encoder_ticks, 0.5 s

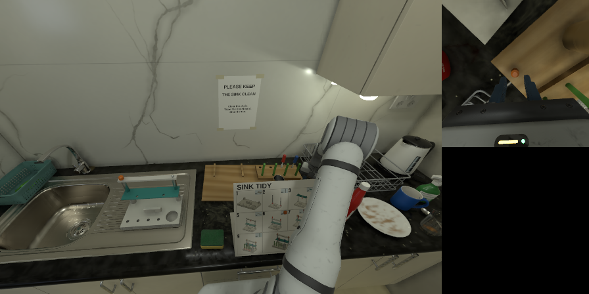R joints 36 47 88 0 44 4, 554 -354 943, 0 0 -100, 64 77 0, 34. Torso joints 589. Base. Camera 11 143 1634, 79 -6 -61, -8 -100 0
2453,2584,3053,2049,2552,2091,34,589,0,0,2048

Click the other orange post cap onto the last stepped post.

2453,2626,3050,2049,2511,2091,34,589,0,0,2048
